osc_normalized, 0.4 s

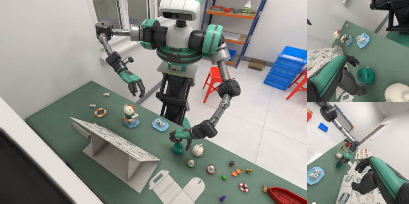R 472 -79 1116, 25 27 -93, 18 93 32, 36, tips 14 21 124, 24 72 125, 7 73 125, -10 41 66, -21 40 59. L 528 189 889, 24 -8 -97, 31 95 0, 76, tips 15 -1 124, 24 -92 126, 6 -93 125, -10 -40 66, -21 -39 60. Base. Camera 983 248 1619, -66 -31 -68, -40 92 -2

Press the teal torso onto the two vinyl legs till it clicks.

[0.000, 0.000, 0.000, 0.000, 0.000, 0.000, 0.24, 0.000, 0.000, 0.000, 0.000, 0.000, 0.000, 0.000, 0.000, 0.000, 0.000, 0.000, 0.000, 0.000, 0.000, 0.000, 0.016, -0.007, -0.134, 0.000, 0.000, 0.000, -0.58, 0.000, 0.000, 0.000, 0.000, 0.000, 0.000, 0.000, 0.000, 0.000, 0.000, 0.000, 0.000, 0.000, 0.000, 0.000, 0.000, 0.000, 0.000]
